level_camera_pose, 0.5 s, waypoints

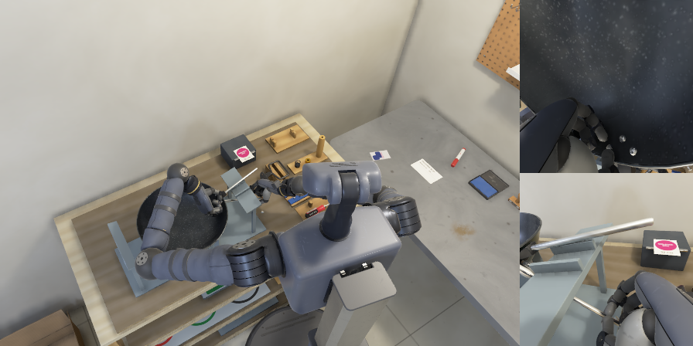R -3 1374 949, -57 76 -31, -49 -2 87, 0, tips 17 41 105, 19 56 107, 7 45 63, -11 43 56, -22 42 51. L -110 1296 889, 79 48 38, 4 -66 75, 4, tips 18 -33 106, 18 -60 108, 6 -44 74, -10 -40 66, -21 -39 59. Base. Camera 1478, 1 78 62, 100 -2 0
R499843487443576469451498587000t500500500i500500500m500500500r500500500l500500500 L473824472579548538504434575004t500500500i500500500m500500500r500500500l500500500 B500500500

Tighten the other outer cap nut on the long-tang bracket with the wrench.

R499843489424562519481450585000t503522485i509470466r501499500l501499500 L473824472579548539504433575004t500501500l501500500
